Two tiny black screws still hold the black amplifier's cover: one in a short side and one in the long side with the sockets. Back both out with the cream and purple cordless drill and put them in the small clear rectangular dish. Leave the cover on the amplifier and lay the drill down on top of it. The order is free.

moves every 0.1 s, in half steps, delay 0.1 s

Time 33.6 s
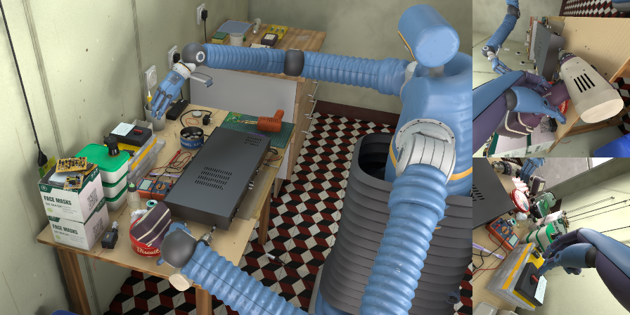C536 R441711604457590495469481407020t515524644i524559642m506559642r491531571e567700692 L458748475453585525469510405036t511485646i523430642m506438642r491432637e579736392

R531524605505496476500e518520517
R529522595505496480500
R525518584504496482500
R522514572502498486500
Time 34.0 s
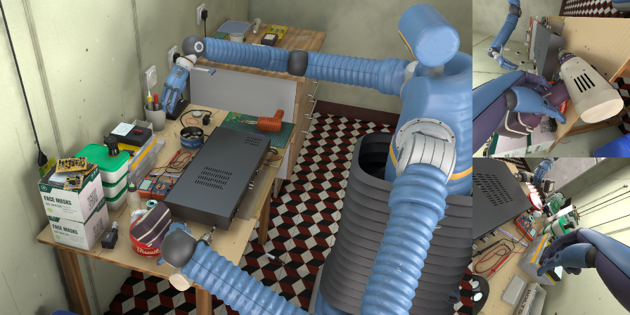C536 R448717625472596496469488406020t515524644i524559642m506559642r491531571e573703698 L458748474453585524470510405036t511485646i523430642m506438642r491432637e579736392

R521510558503498488500
R519508544502498492500e504512502
R513502530501498494500
R508500517
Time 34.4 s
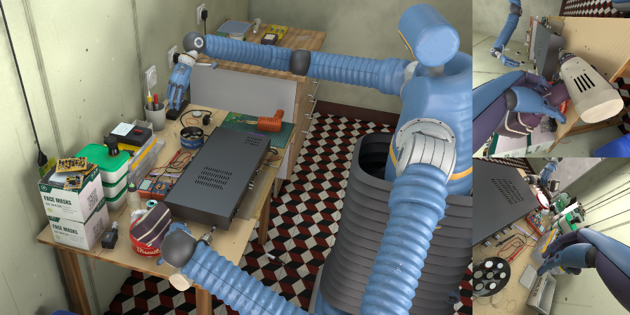C536 R452720636480598497470491405020t515524644i524559642m506559642r491531571e576704702 L458748474453585525470510405036t511485646i523430642m506438642r491432637e579736392

hold
R504498502
hold
R504496502
